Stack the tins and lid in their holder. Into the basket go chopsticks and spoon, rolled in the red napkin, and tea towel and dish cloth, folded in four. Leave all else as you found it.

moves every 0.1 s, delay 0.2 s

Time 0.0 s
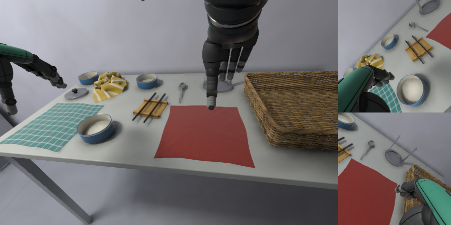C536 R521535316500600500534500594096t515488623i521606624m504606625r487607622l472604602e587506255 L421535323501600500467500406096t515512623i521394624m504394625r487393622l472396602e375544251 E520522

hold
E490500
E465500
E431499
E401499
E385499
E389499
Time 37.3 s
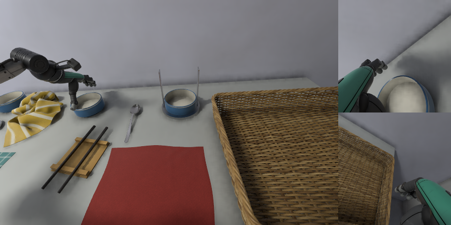C540 R613530258500600500533500594096t515488623i521606624m504606625r487607622l472604602e617533169 L410578371500600500497500400096t515536606i521370607m504370608r487369605l469375583e379533267 E520526

L500505500
hold
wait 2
Lt500495505i500505505m500505505r500506505l501504505
Lt500489509i500511509m500511509r500512509l502509510
Lt500489509i500512510m500512510r500512510l502509510
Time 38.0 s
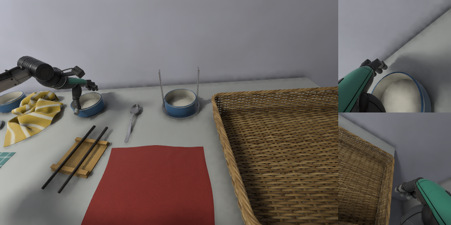C540 R613530258500600500533500594096t515488623i521606624m504606625r487607622l472604602e617533169 L410581372501600500497500400096t515536607i521371608m504371609r487370606l470376584e379533267 E520526

Lt500491507i500513509m500512509r500512509l502510509
Lt500494504i500512508m500512508r500512508l501511509
Lt501503499m500506504r500506503l500507506
Lt500503497i500502500m500498498l500502502
L499501499i500499498
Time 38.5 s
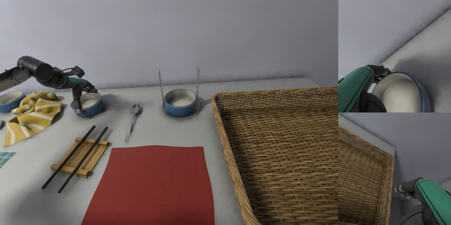C540 R613530258500600500533500594096t515488623i521606624m504606625r487607622l472604602e617533169 L410581372501600501497501400096t515524617i521387621m504388623r487389619l472391599e379533267 E520526

Lt500497501i500505502m500503501r500502502l500501501
Lt500493504r500505503l500504503
Lt500494503
Li500506502m500503501r500505501l500504502
Lt500496501i500508503m500503501r500504500l500503502
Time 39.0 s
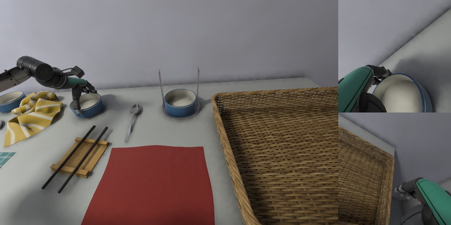C540 R613530258500600500533500594096t515488623i521606624m504606625r487607622l472604602e617533169 L410581372501600501497501400096t515522617i521389622m504390623r487392621l472395602e379533267 E520526

Lt500496501i500509503m500504501
Lt499495502r500503501
Lt498494502i499509503r500503501
hold
L500501500t498492502i499510503m500504501
Lt499491503
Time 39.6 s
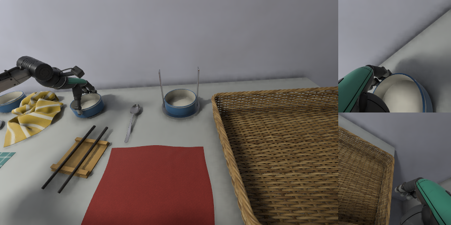C540 R613530258500600500533500594096t515488623i521606624m504606625r487607622l472604602e617533169 L410581372501600501497501400096t516520619i521390622m504391623r487394621l472398604e379533267 E520526

hold
Lt498490503i500511504m500505501r501504501
L500502501
L500500501t498489503i500514504m500507501r501505501
L500492500
L501482500t497487504i499516505
L504471499
L508464498t497485504i499516505m501508502r501507502
L515462498
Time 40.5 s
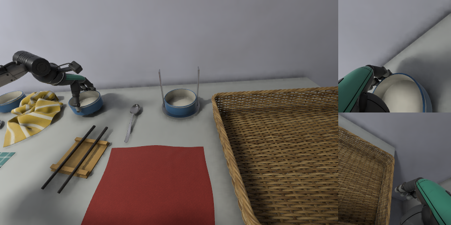C540 R613530258500600500533500594096t515488623i521606624m504606625r487607622l472604602e617533169 L410574371501600500497500400096t516520619i522390622m504391623r487394621l472398604e380532267 E520526

L522464498t497483504i499518505m501509502
L528466498
L532466497
L534467497t497484503i498518505
L536469497
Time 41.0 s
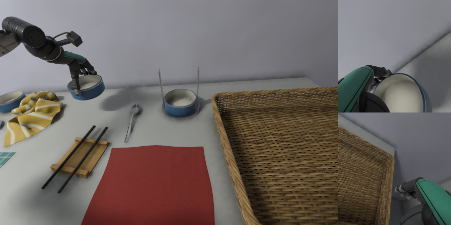C540 R613530258500600500533500594096t515488623i521606624m504606625r487607622l472604602e617533169 L422556370500600500497500400096t516519620i522390622m504390624r487394621l472398604e382527272 E520526

L536472497e513485516
L536474496t496485503i499519505m501510501
L538481497
L540485497
L542489497501500499500t495486502
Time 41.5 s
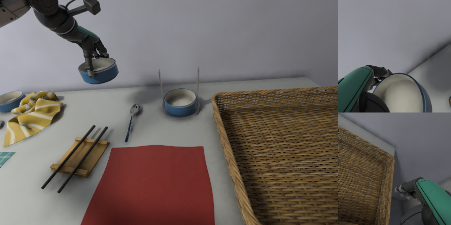C540 R613530258500600500533500594096t515488623i521606624m504606625r487607622l472604602e617533169 L442542368500600500497500400096t516519620i522390622m504390624r487394621l472398604e389518280 E520526

L543489497
L543489497501500499500e520487515
L543490497501500499500
L544493496
L544494496501500499500t496488503i498519505r501509502
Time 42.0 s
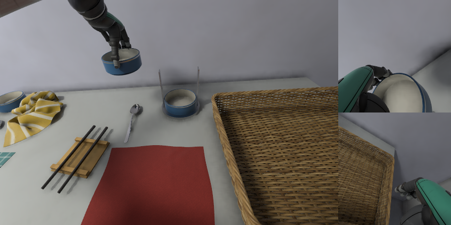C540 R613530258500600500533500594096t515488623i521606624m504606625r487607622l472604602e617533169 L465537367501600502497502400096t515519619i522390622m504390624r487394621l472398604e400510288 E520526

L544496497
L543499497
L543502496e529493513
L543503496t498486503i498517504r501507502e529495512
L539503497e528495510
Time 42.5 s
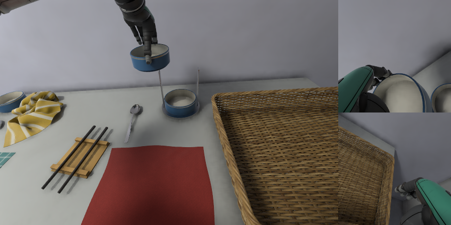C540 R613530258500600500533500594096t515488623i521606624m504606625r487607622l472604602e617533169 L488536365502600502497502400096t514520619i522391622m504391624r487394622l472398604e415503295 E520526

L532502497
L524502497
L517501498
L509500500
L502500500
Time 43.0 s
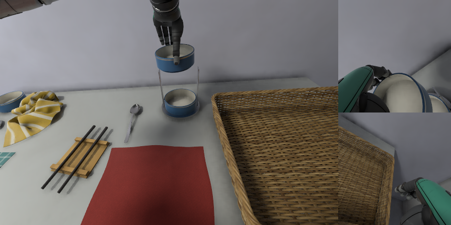C540 R613530258500600500533500594096t515488623i521606624m504606625r487607622l472604602e617533169 L504537364502600502497502400096t515519619i521391622m504391624r487394622l472398604e427501298 E520526

hold
hold
hold
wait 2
L500498499
hold
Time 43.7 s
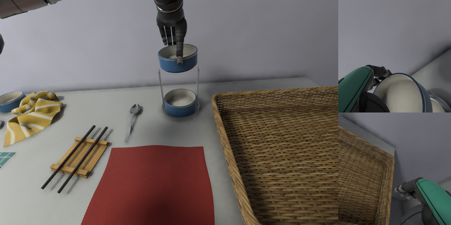C540 R613530258500600500533500594096t515488623i521606624m504606625r487607622l472604602e617533169 L505538364502600502497502400096t515519619i521391622m504391624r487394622l472398604e427501298 E520526

hold
hold
L500503500499500502500i499518505m501510502r501508502
L501508500498500503500
L501515500498500502500
L500519501498500501500
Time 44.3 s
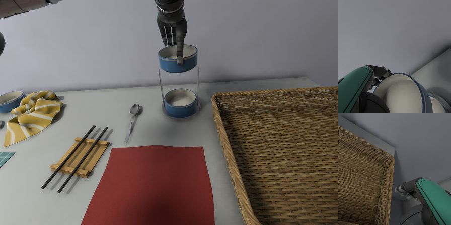C540 R613530258500600500533500594096t515488623i521606624m504606625r487607622l472604602e617533169 L505539364500600501497501400096t516519619i521391622m504391624r487394622l472398604e428501299 E520526

L499522500
L500523500
L500524499
L500524500e497511504
L500524499
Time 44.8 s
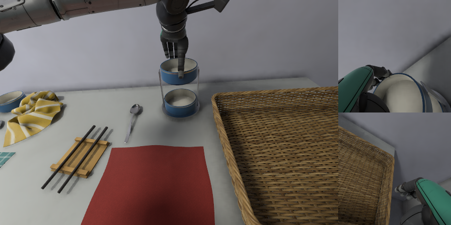C540 R613530258500600500533500594096t515488623i521606624m504606625r487607622l472604602e617533169 L505551364499600499497499400096t516519619i522391622m505391624r487394622l472398604e428504300 E520526

L500523500
L499521500
L500517500
L500514499
L500509499
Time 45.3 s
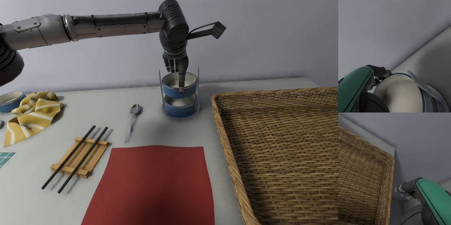C540 R613530258500600500533500594096t515488623i521606624m504606625r487607622l472604602e617533169 L505563364499600499497499400096t516519619i522391622m505391624r487394622l472398604e427509302 E520526

L500504500
hold
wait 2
L499500499
L499502499
L500504499501500500500
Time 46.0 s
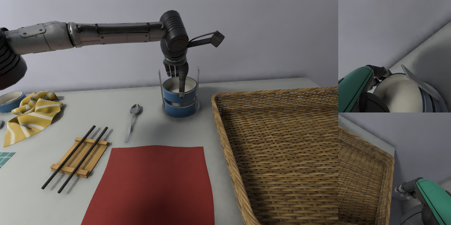C540 R613530258500600500533500594096t515488623i521606624m504606625r487607622l472604602e617533169 L505566364499600499497499400096t516519619i522391622m505391624r487394622l472398604e427510302 E520526

L500506499
L500506499
L500506500
L500504500
L500503500
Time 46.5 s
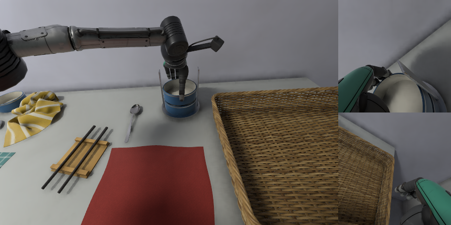C540 R613530258500600500533500594096t515488623i521606624m504606625r487607622l472604602e617533169 L505569363499600500497500400096t516519619i522391622m505391624r487394622l472398604e427510303 E520526

hold
hold
hold
L500500499
L500501499
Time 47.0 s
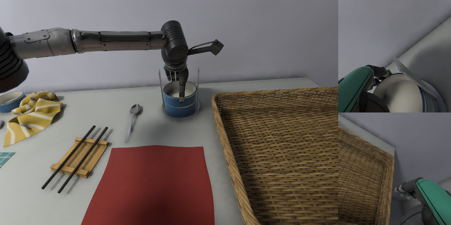C540 R613530258500600500533500594096t515488623i521606624m504606625r487607622l472604602e617533169 L505570364499600500497500400096t516519619i522390622m505391624r487394622l472398604e427511303 E520526

hold
L499501500
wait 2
Lt498493502i499510503m501505501r501504501
Lt499500500i500501500m500500501r499500500
Lt500501499i500499499m500499499r500499499l500499500
Lt500501499i500499499m500499499r500498499l500498499
L500500500t500501499i500498499m500498498r500498499
Lt498502499i500498499m500497498r500497499l500497498
Lt503507495i500491494m500490493r500490494l501492494
